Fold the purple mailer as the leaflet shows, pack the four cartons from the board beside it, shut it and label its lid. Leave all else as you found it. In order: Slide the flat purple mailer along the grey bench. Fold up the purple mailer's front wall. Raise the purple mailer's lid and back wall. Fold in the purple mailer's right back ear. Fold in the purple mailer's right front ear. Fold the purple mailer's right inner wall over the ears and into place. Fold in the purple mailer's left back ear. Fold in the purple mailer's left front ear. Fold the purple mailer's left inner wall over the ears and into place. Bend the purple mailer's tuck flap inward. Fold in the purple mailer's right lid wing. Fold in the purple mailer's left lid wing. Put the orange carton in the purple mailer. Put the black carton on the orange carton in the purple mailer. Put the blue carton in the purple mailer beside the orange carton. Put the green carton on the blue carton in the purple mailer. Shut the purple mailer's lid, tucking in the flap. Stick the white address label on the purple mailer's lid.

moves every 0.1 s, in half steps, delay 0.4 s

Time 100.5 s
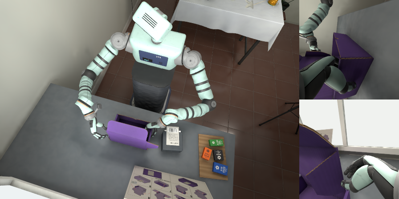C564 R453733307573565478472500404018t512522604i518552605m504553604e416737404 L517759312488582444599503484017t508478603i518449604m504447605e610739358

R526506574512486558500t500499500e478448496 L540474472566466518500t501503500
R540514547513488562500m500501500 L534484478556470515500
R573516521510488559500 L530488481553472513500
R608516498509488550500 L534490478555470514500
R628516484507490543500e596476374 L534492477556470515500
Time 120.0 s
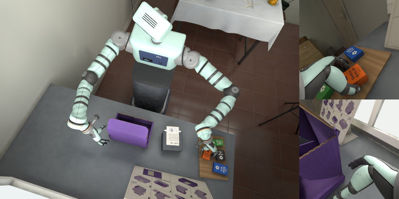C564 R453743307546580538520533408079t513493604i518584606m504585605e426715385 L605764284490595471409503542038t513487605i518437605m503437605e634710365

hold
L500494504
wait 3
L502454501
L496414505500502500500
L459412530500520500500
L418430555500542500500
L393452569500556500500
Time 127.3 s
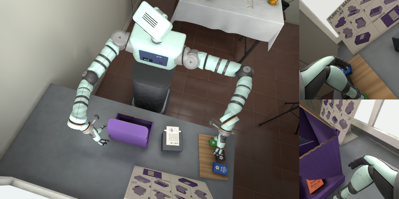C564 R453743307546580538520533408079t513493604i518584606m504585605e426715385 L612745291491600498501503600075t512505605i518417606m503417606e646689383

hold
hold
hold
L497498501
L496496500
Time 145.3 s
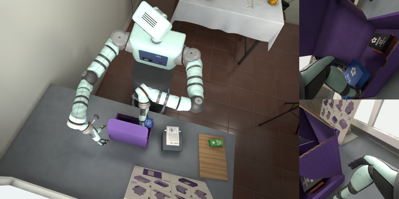C564 R453743308546580538520533408079t513493604i518584606m504585605e426715385 L507741324530595489524503597049t512492605i518432605m503430605e576701340

L504558500
L504536500t501489499i499507500
L504516501
hold
hold
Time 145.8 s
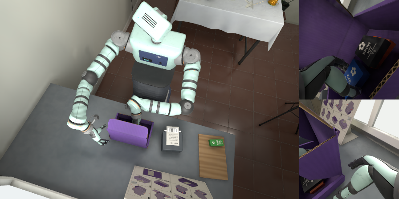C564 R453743308546580538520533408079t513493604i518584606m504585605e426715385 L499761318530595490523503597049t512492605i518432605m503430605e567718343

hold
hold
hold
L504498501
L504498500
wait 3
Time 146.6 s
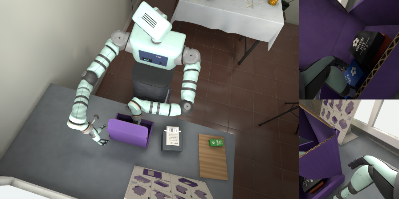C564 R453743307546580538520533408079t513493604i518584606m504585605e426715385 L499764317529595490524503597049t513492604i517431605m503430605e567721344

Lt500495500i500504500m500502500
L501494503t500501500i500501500m500501500
L501490503i500499500m500499500
L501486503t500501500i500498500m500498500
L501464503t500501500i500497500m500497500
L503436503t500502500i500497500m500497500
L510404508t500507500i500492500m500492500
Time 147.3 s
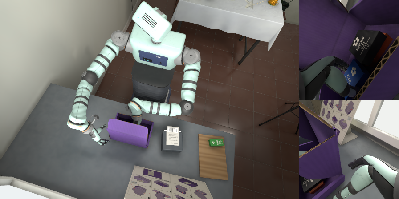C564 R453743307546580538520533408079t513493604i518584606m504585605e426715385 L500764317529595490524503597051t513494604i517431605m503430605e568721343

L525388520
L565424550500500500500t500505500
L602470570499498502500
L621488530501496503500
L625488479504494506500e629514516
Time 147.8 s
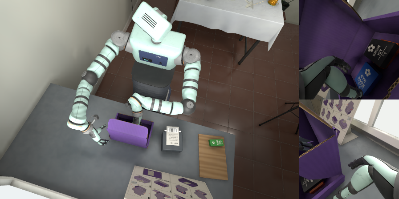C564 R453743307546580538520533408079t513493604i518584606m504585605e426715385 L501748318529595489524504597061t513498605i518424606m503424605e568714342

L627492462504492508500e636532530
L630498467502492507500t500499500
L628500471502492507500
L626498470501492509500
L626500470501492509500
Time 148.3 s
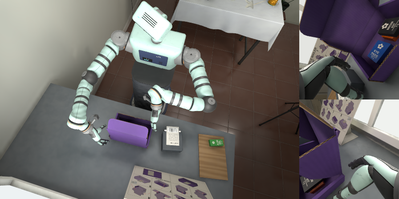C564 R453743307546580538520533408079t513493604i518584606m504585605e426715385 L529740323525596490521504598068t513502604i518421606m503421605e594704341

L626502470501492509500
L626504472501492509500
L626504472500492511500
L626506472502492511500
L623508473502490511500
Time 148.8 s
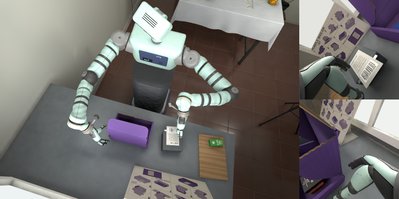C564 R453743307546580538520533408079t513493604i518584606m504585605e426715385 L564741315516598493514505599067t513501604i518421606m503421605e629705359

L623510473501490513500
L623512473501490513500
L622512475500490513500
L615514477500490513500
L573508487499494508500
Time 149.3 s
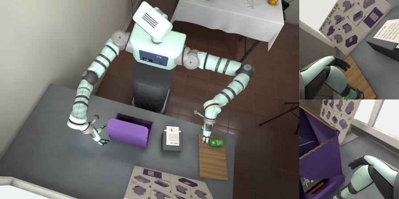C564 R453743307546580538520533408079t513493604i518584606m504585605e426715385 L598744307506600496505504600067t513501604i518421606m503421605e646686384

hold
hold
hold
hold
hold
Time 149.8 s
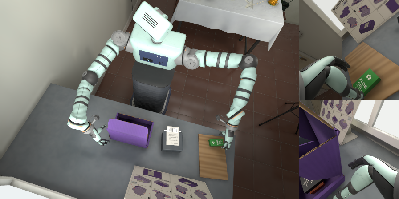C564 R453743307546580538520533408079t513493604i518584606m504585605e426715384 L625748301496600497498503600067t513501604i518421606m503421605e645674391

hold
L496498505
hold
hold
hold
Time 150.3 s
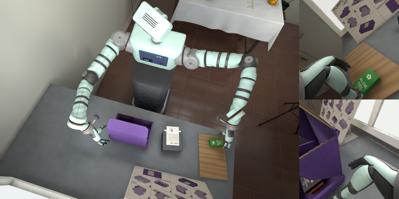C564 R453743307546580538520533408079t513493604i518584606m504585605e426715384 L625748301497600497498503600067t513501604i518421606m503421605e645674391

L495526502500498500500t500495500i500504500m500505500
L490556503500496500500
L493558502t500495500i500504500m500505500
L497544501t500495500i500504500m500505500
L499530504t500495500i500504500m500505500
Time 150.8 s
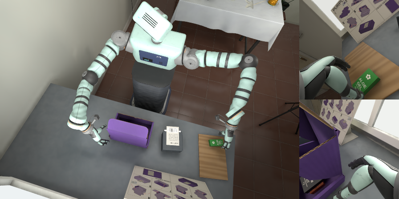C564 R453743307546580538520533408079t513493604i518584606m504585605e426715384 L624749301497600496498503600067t513501604i518421606m503421605e645674391

L498518506t500495500i500504500m500505500
L499510504t500496500i500504500m500505500
L499504502t500496500i500504500m500505500
L499500502t500496500i500505500m500505500
L499498504t500496500i500505500m500505500
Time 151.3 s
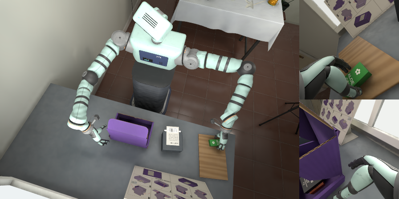C564 R453743307546580538520533408079t513493604i518584606m504585605e426715385 L623762301497600497496503600052t513493605i517428606m503429605e647684388

Lt500496500i500505500m500505500
Lt500496500i500505500m500505500
Lt500501500i500505500m501500500
Li500506500m500499500
Lt500496500i500502500m500501500
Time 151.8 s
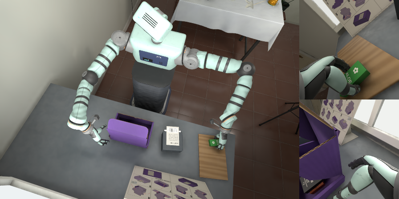C564 R453743307546580538520533408079t513493604i518584606m504585605e426715384 L623764301497600497496503600040t513488605i517434606m503436605e648686387

Lt500490499i500503499m500503499
L501474503t501485498i500505499m500505499
L504432501t501488498
L480412508t501488498i500508498m500505499
L435424519500504500500
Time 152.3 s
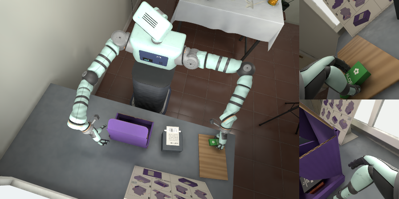C564 R453743307546580538520533408079t513493604i518584606m504585605e426715385 L623764301497600497496503600037t513488605i517439606m503437605e648686387

L395446529500508500500
L368464534500512500500
L359474535499512502500
L366480533499510502500
L368482532500510500500
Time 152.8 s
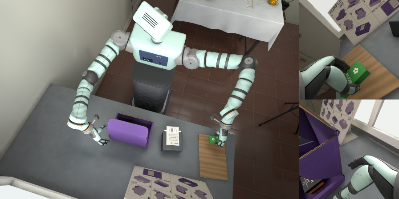C564 R453743308546580538520533408079t513493604i518584606m504585605e426715385 L614748303497600497498503600034t513485604i518438605m503438605e646676390

L366484533500512500500e460598412
L365486535500512500500e441578407
L369490536500510500500
L370490535500510500500
L368490527499510502500
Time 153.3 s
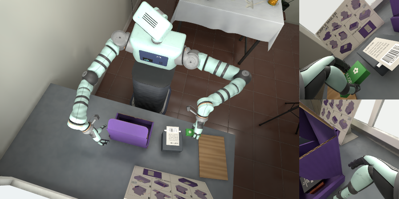C564 R453743307546580538520533408079t513493604i518584606m504585605e426715384 L577743312497600497508503600034t513486604i518439605m503438605e645694379

L368492534499510502500
L366500555500510500500
L364502549500510500500
L360500516501508503500
L374504478501504503500
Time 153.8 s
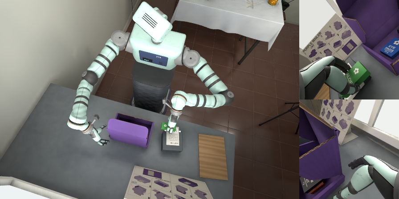C564 R453743307546580538520533408079t513493604i518584606m504585605e426715385 L541741320496600497517504598034t513486604i518439605m503438605e623709355

L406512448e408532494
L444540449
L479584477
L498592495
L505558498
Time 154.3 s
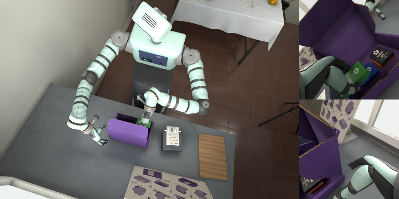C564 R453743307546580538520533408079t513493604i518584606m504585605e426715385 L505742323497600498524503597034t513486604i518439605m503438605e588712341

L505522498
hold
hold
R504504506 Lt500491499i500505500m500503500
R505508510 Lt500497500i500502500m500501500
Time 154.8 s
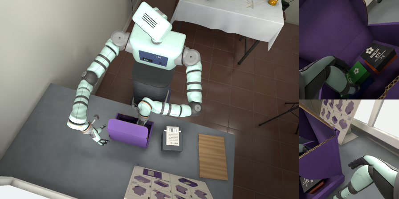C564 R453743307546580538520533408079t513493604i518584606m504585605e426715385 L499759318496600498524503597034t513486604i518439605m503438605e581724344

R507510511 L502494501t500501500i500499500m500499500
R507510511 L502486501t500501500m500499500
R507510509 L502460501t500502500i500498500m500498500
R509508510 L505432504t500502500i500498500m500497500
R509508510 L515408518t500505500i500494500m500494500
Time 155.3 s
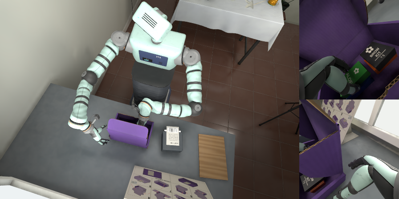C564 R453744308546580538520533408079t513493604i518584606m504585605e425716385 L499759317495600498524503597035t513486605i518438605m503438605e582725344

R509510510 L520392537t500507500i500492500m500492500
R510510508 L495392571499500504500t500505500i500493500m500493500
R511510506 L464396591495500507500i500495500
R511510506 L455388558490500509500
R509508505 L456374515483502511500
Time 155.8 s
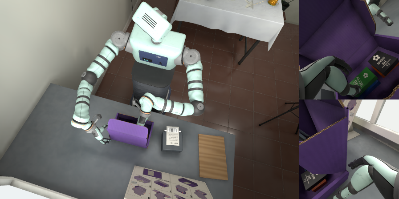C564 R455748310546580538520533408079t513493604i518584606m504585605e424719387 L501743320495600497524504597044t513490605i518433605m503433605e582718342

L455366511470502512500e452426510
R506498502 L453370517458500514500e448432515
R503496503 L445400488460500515500e449476511
L438440449467502513500e456522505
L446472428477502511500
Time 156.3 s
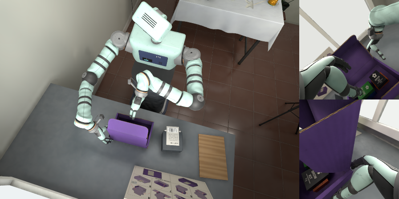C564 R457751311546580538520533408079t513493604i518584606m504585605e424722388 L493716332488599489524513596054t513494605i518427605m503427605e574694340

L457486426482502508500
L460486419485502507500
L462482413485502505500
L477506436
L491534467
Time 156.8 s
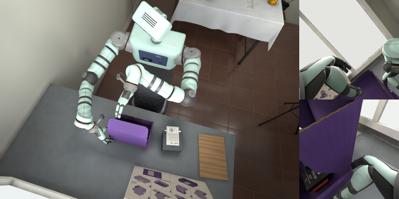C564 R457752311546580538520533408079t513493604i518584606m504585605e424722388 L476693321477588459521546586054t513494605i518427605m503427605e561688343

L500530487
hold
L504500501499500502500
hold
hold
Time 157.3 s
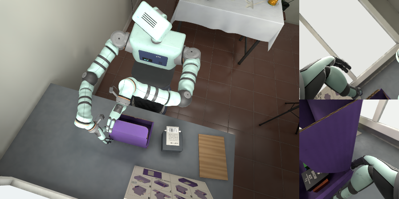C564 R457752311546580538520533408079t513493604i518584606m504585605e424722388 L469695305475584453521553583054t513494605i518427605m503427605e557692343

hold
L504496501
R504496501 L506496500
hold
L506496502
R503496503
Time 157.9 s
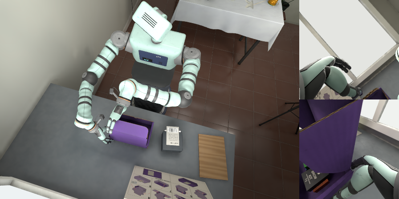C564 R457752311546580538520533408079t513493604i518584606m504585605e424722388 L469696304474584452520553582054t513494605i518427605m503427605e557693343

hold
R502496505 L504502512
R505496510 L512516541e508510496
R508496514 L519528569e512518496
R507496511 L524532579504500500500e508526496
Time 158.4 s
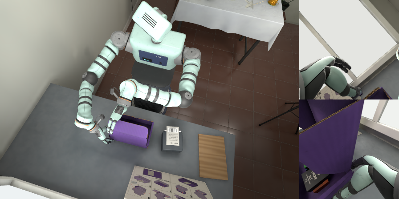C564 R458752311546580538520533408079t513493604i518584606m504585605e424722388 L469696304474584452520553582054t513494605i518427605m503427605e558693343

L522536579507500498500e503528499
R503498503500498500500 L519544573505500498500e498532499
L518552571505500498500t499503500e496536500
L517562564507500498500e495542502
L514568554507498498500e496544505
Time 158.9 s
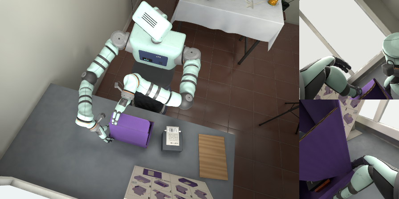C564 R459751313546580538520533408079t513493604i518584606m504585605e423723390 L473701316474584453520553583053t513493605i518427605m503427605e560696342

L512578541505498498500t501504500
L506582524505500498500
L500572500t502502499
L497554480503500499500
L496532466498500499500t501499500
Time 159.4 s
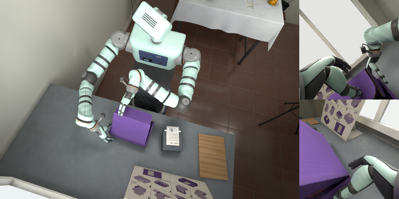C564 R459751313546580538520533408079t513493604i518584606m504585605e423723389 L477719335475587457521548585054t511494605i518427605m503427605e559706342

L492514463500500500500t500497500e510488495
L493512467514500497500t500496500e507484494
Ri501498500 L496512475521500495500t500494500e505488498
Ri501497500 L499506487514500497500t499494500
Ri501497500 Lt499494501
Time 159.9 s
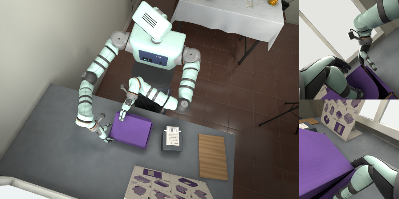C564 R459751313546580538520533408080t513493604i517587605m504585605e423723389 L476734331476588459521546586059t514499604i518427605m503427605e561715343

Ri501497500
Ri501496500 Lt499493501
Ri501496500 L503502499502500501500t499497501i500496500m500496500
Ri501496499 L499516497509506499500t499504501i500490500m500490500
Ri502498499 L499528497512508496500t499510500i500487500m500485500
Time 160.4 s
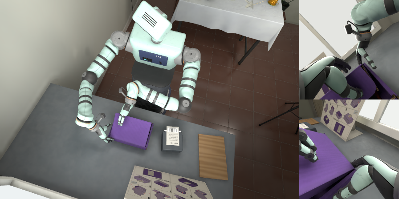C564 R459751313546580538520532408080t513493604i517587605m504585605e423723389 L475736328479593469523535591057t513497604i518427605m503427605e562712343

Ri502498499 L502530501510506497500t499510499
L502526505504502500500t499506498i500494499
L503512510507500498500
Ri500497501 L501500513512500496500i500499500
L503496514510500497500t500499500
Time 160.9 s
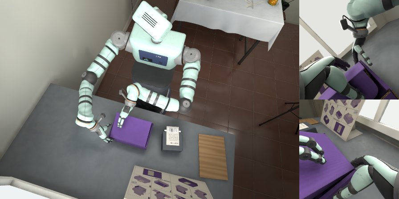C564 R459752313546580538520533408081t513493604i518587604m504585605e423723389 L475741328479595477527528592079t513508604i518416605m503416606e563713343

R501496503i500498501 L505498515507500498500t501499501m500501500
Ri499500501 L505502515510500497500m501502500
R500494500500502500500 L505506515511500498500t501499501m500503500
R493486497500504500500 L505512515510500497500
R484476496499506502500 L506516513508500496500m500505501
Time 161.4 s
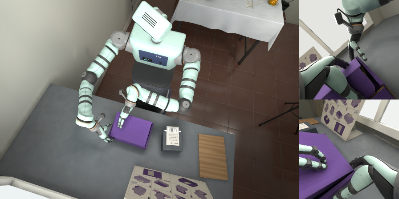C564 R459752313546580538520533408079t513493604i519585604m504585605e423723390 L475744330481597484528521594080t512510603i518412605m503410605e563715343

R482474496499506502500 L505522510
R486476497500504500500 L504524508m500507501
R494484500 L502518505502500501500
R499492502500502500500 L503510503m500507501
L501506503
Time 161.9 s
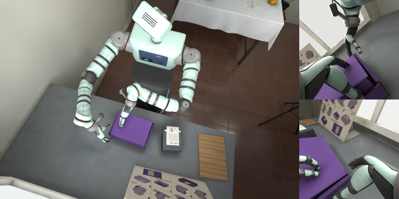C564 R457749312547580537518533407080t513493604i518585605m504585605e422721389 L476746333483598491528514595080t513509604i518412605m504409604e563716343

L501506503m499507502
hold
hold
R479450509 L505472515m499508503e498480493
R460408515 L510444525m499509503
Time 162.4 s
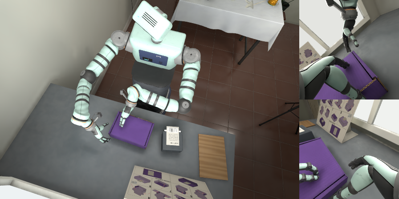C564 R455746311548580536515533407079t513493604i518585605m504585605e422719389 L476750334483598491528514595080t513509604i518413605m504410604e563718344

R471428515 L508450520m500501500
R492472510 Lm500496499
L503494503m500495498
Lm500496499
R502498501
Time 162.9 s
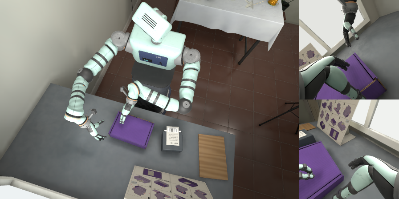C564 R449735313548580536515532407079t513493604i518585605m504585605e419715390 L477743337483598492528513595080t513509604i518413605m503418607e563714343

hold
B498504502
B492514507
B485526513
B478537519
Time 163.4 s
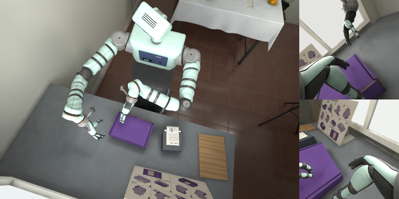C564 R449734313548580536516533407079t513493604i518585605m504585605e418713390 L477742337483598492528512595080t513509604i518413605m503412605e563713342

B474544522
B474545523
B477540520
B482530515
B490517509
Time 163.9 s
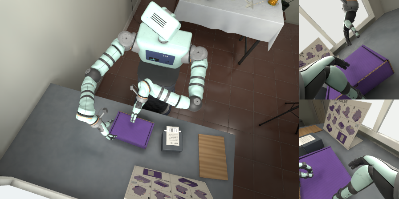C564 R469734313546580538520533408079t513493604i518585605m504585605e432713389 L497742339484598491524512596080t513509604i518413605m503412605e579712347

hold
hold
hold
R505494504
hold
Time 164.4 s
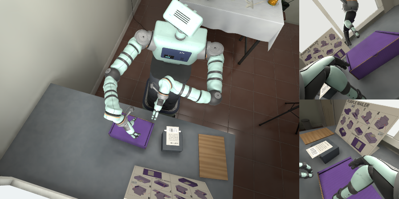C564 R497733316543580541525533409079t513493604i518585605m504585605e458713388 L523742342484598490518513598080t513509604i518413605m503412605e606713356

hold
hold
hold
hold
hold
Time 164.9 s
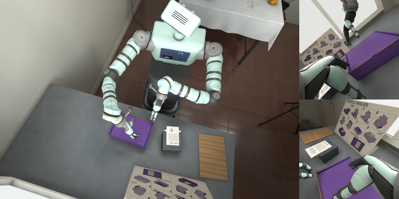C564 R496734315544580541525533409079t513493604i518585605m504585605e458713388 L522742342484598490518512598080t513509604i518413605m503412605e606712356

L543480493475500514500t500492501i500505500m500506500
L583466484450500526500t500486501i500511500m500511500
L599476480441500531500t500486500m500512500
L600492478441500531500t500489500i500506499m500512500e628532524
L597502474439500531500t499497500i500507499m500505500e624522534
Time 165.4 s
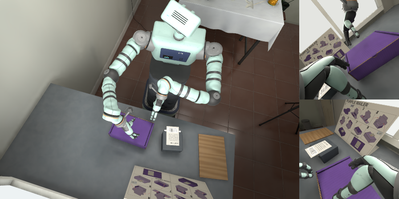C564 R495734315544580541525533409079t513493604i518585605m504585605e458713388 L523742342483598488518515597080t513509604i518413605m503412605e606713356

L586504477445502528500t499496500i500504500m500505500
L554502488466502517500i500505500m500504500
L520500499487500506500t500496500i500501500m500501500
Lt501483498i500510499m500505499
Lt501497500i500503500m500502500
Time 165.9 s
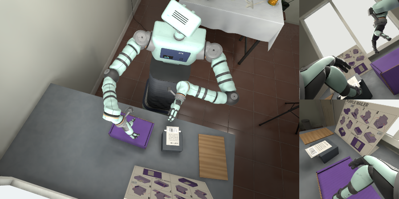C564 R496734315544580541525533409079t513493604i518585605m504585605e458713388 L548737333458569441506567574054t513494605i518427605m503427605e637720360

Lt501486498i500511499m500507499
Lt500508500i500496500m500499500
Li500496500
hold
hold
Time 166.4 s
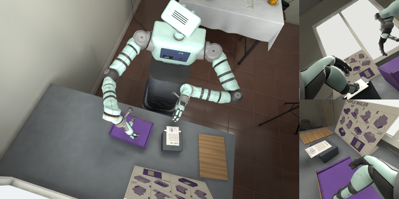C564 R496734315544580541525533409079t513493604i518585605m504585605e458713388 L552738332455561435503574567037t513483604i518434605m503432605e646721364

L506526500482500502500t500495500i500505500m500504500
L511554498465502502500i500505500e503538514
L509560493463502501500i500505500m500504500e494536511
L502548484468502501500t500496500i500505500m500504500
L499526470480502501500t500497500i500505500m500504500
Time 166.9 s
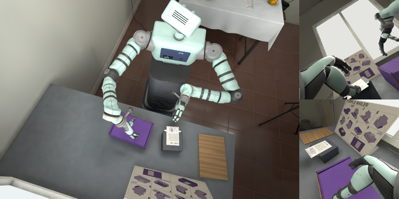C564 R496734315544580541525533409079t513493604i518585605m504585605e458713388 L552738332454559434503575566046t513490604i518431605m503431605e646721364

L498508461t500497500i500505500m500504500
L499498463t500497500i500505500m500504500
L499496474t500497500i500504500m500504500
L500496487t500497500i500505500m500504500e492490493
L500496494t500497500i500505500m500504500
